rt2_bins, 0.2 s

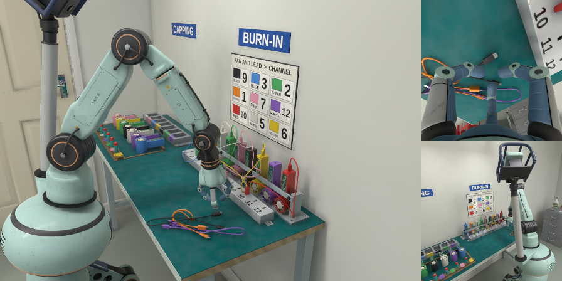R 371 -210 58, 14 0 -99, 45 -89 6, 26, tips 0 -21 133, 18 11 133, -18 11 133. Base. Camera -134 -1077 683, 45 81 -37, 87 -49 -1

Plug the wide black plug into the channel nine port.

0 128 128 115 128 128 128 208 128 128 128 128 128 128 128 128 128 128 128 128
